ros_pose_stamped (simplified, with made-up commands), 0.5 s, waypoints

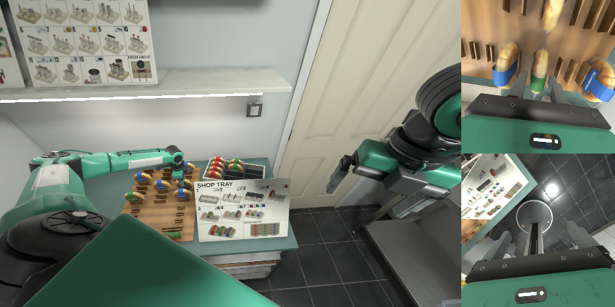R 403 -130 524, 0 0 -100, 0 -100 0, 110. L 495 517 90, 0 0 -100, 86 50 0, 41. Base. Head 26 43. Camera 130 38 810, 66 32 -68, 44 -90 0
right_pose: {position: {x: 0.4033, y: -0.1302, z: 0.5244}, orientation: {x: 1.000, y: 0.000, z: -0.001, w: 0.000}}
right_gripper: {position: 0.1100}
left_pose: {position: {x: 0.4950, y: 0.5166, z: 0.0903}, orientation: {x: -0.498, y: -0.867, z: 0.000, w: 0.002}}
left_gripper: {position: 0.0405}
base: {forward: 0.0000, left: 0.0000, turn_left: 0.000}
head: {pan: 0.455, tilt: 0.750}

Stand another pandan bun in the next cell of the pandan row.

right_pose: {position: {x: 0.4029, y: -0.1309, z: 0.5241}, orientation: {x: 1.000, y: 0.000, z: -0.001, w: 0.000}}
left_pose: {position: {x: 0.4950, y: 0.5166, z: 0.0843}, orientation: {x: -0.499, y: -0.867, z: 0.000, w: -0.002}}
left_gripper: {position: 0.0145}
base: {forward: 0.0003, left: -0.0005, turn_left: -0.001}
head: {pan: 0.453, tilt: 0.749}
